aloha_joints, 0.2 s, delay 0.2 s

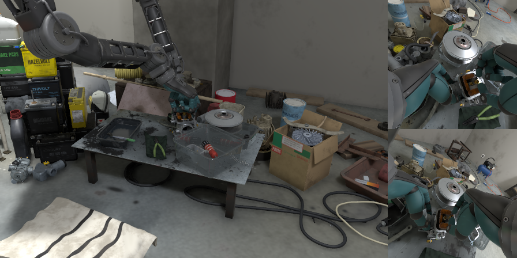R joints 20 3 -59 64 -18 -58 75, 485 16 101, 0 0 -100, 99 -13 0, 4, tips 18 33 106, 18 61 108, 7 44 74, -10 40 66. L joints 57 16 -134 52 50 9 121, 476 67 58, -28 -69 -66, -89 -8 46, 18, tips 16 -24 125, 15 -68 125, 7 -45 63, -10 -43 56. Torso joints 10. Base. Camera 459 -1126 639, 4 89 -46, 100 -4 2
[0.993, 0.275, -2.345, 0.903, 0.865, 0.152, 2.105, 0.18, 0.016, -0.024, 0.125, 0.015, -0.068, 0.125, 0.007, -0.045, 0.063, -0.010, -0.043, 0.056, 0.353, 0.048, -1.030, 1.120, -0.311, -1.019, 1.306, 0.04, 0.018, 0.033, 0.106, 0.018, 0.061, 0.108, 0.007, 0.044, 0.074, -0.010, 0.040, 0.066, 0.010, 0.000, 0.000, 0.000]

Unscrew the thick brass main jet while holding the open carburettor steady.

[0.993, 0.273, -2.346, 0.902, 0.865, 0.152, 2.107, 0.02, 0.016, -0.034, 0.122, 0.016, -0.060, 0.123, 0.007, -0.045, 0.063, -0.010, -0.043, 0.056, 0.345, -0.030, -0.989, 1.044, -0.398, -1.114, 1.454, 0.05, 0.018, 0.033, 0.107, 0.019, 0.060, 0.108, 0.007, 0.044, 0.074, -0.010, 0.040, 0.066, 0.010, 0.000, 0.000, 0.000]
